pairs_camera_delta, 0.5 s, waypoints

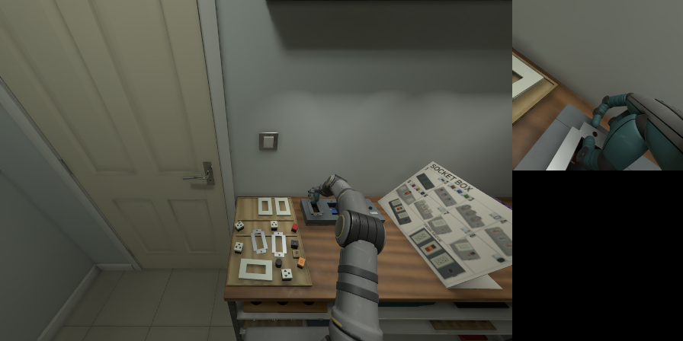R 288 157 876, -18 84 51, 8 -50 86, 7, tips 19 24 91, 22 51 92, 5 38 53. Base. Camera 677, 0 -82 -57

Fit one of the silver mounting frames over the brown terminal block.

position x=+0 y=+5 z=+3 rotation rx=-1.5 ry=+1.6 rz=+1.1 grip=-7 thumb thumb_x=+2 thumb_y=+14 thumb_z=-7 index index_x=-5 index_y=-13 index_z=-8 middle middle_x=+0 middle_y=+0 middle_z=+0 | base forward=+0 left=+1 turn_left=+0.0
